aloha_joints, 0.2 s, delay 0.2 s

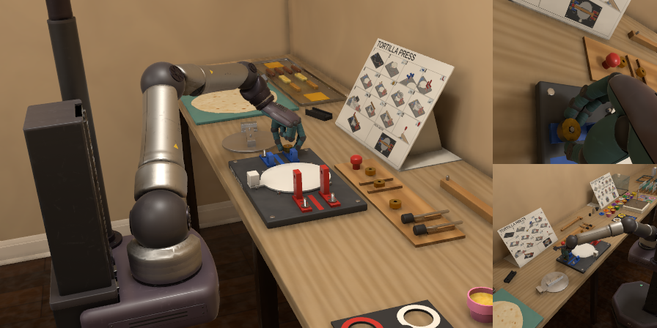R joints -77 57 -41 54 -3 72 85, 476 485 47, -1 0 -100, 86 -51 -1, 22, tips 7 28 124, 24 66 126, 6 64 124, -10 42 56, -21 42 52. Torso joints 581. Base. Camera -16 -1067 682, 21 90 -39, 96 -26 -7
[-1.342, 1.001, -0.709, 0.937, -0.058, 1.265, 1.480, 0.23, 0.007, 0.028, 0.124, 0.024, 0.066, 0.126, 0.006, 0.064, 0.124, -0.010, 0.042, 0.056, -0.021, 0.042, 0.052, 0.581, 0.000, 0.000, 0.000]

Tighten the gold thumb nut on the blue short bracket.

[-1.196, 0.703, -0.410, 1.362, -0.134, 0.571, 0.672, 0.33, 0.015, 0.023, 0.125, 0.024, 0.070, 0.126, 0.006, 0.069, 0.125, -0.010, 0.040, 0.063, -0.021, 0.039, 0.057, 0.581, 0.000, 0.000, 0.000]
